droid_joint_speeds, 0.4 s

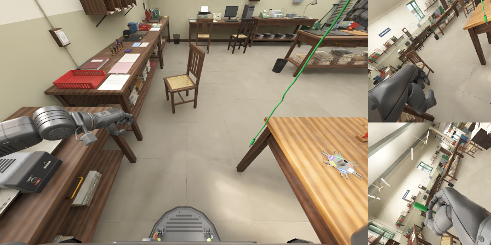R joints 71 58 -18 135 21 -93 142, 432 -323 629, 92 34 21, 34 -94 0, 0, tips 17 37 107, 19 52 108, 6 45 63, -10 43 56, -22 42 51. L joints 114 81 -121 128 70 -31 22, 417 242 210, 22 -15 -96, -79 56 -27, 7, tips 18 -31 106, 18 -63 108, 6 -43 74, -10 -40 66, -21 -39 60. Torso joints 319. Base. Head 0 46. Camera 80 0 611, 68 0 -73, 0 -100 0

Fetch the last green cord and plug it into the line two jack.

[0.00, 0.00, 0.00, 0.00, 0.00, 0.00, 0.00, 1.00, 0.000, 0.000, 0.000, 0.000, 0.000, 0.000, 0.000, 0.000, 0.000, 0.000, 0.000, 0.000, 0.000, 0.000, 0.000, 0.00, 0.00, 0.00, 0.00, 0.00, 0.00, 0.00, 0.93, 0.000, 0.000, 0.000, 0.000, 0.000, 0.000, 0.000, 0.000, 0.000, 0.000, 0.000, 0.000, 0.000, 0.000, 0.000, 0.000, 0.306, 0.000, 0.000, 0.00, 0.00]
